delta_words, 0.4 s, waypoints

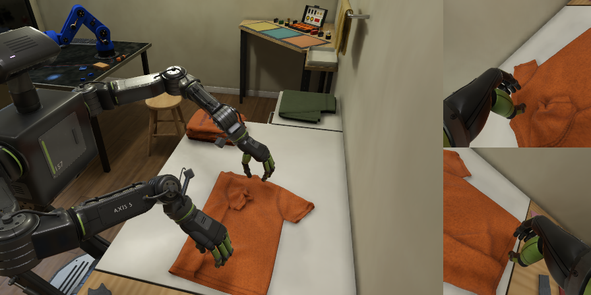R -37 683 537, 0 100 -1, 95 0 -30, 35, tips 15 22 124, 21 72 125, 4 72 125, -13 73 122, -28 75 109. L 105 685 843, 5 100 -3, -93 6 35, 34, tips 15 -22 124, 21 -71 125, 4 -72 125, -13 -72 122, -27 -74 109. Base. Camera 776, -1 56 83, 100 2 0

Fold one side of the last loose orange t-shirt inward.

R right 0 open 1t500500500i500499500m500500500r500499500l500499500 L left 29 down 28 near 26 tipaway 1 cw 3 tipleft 3 open 5t500503500i500498500m500497500r500497500l500498500 B500500500
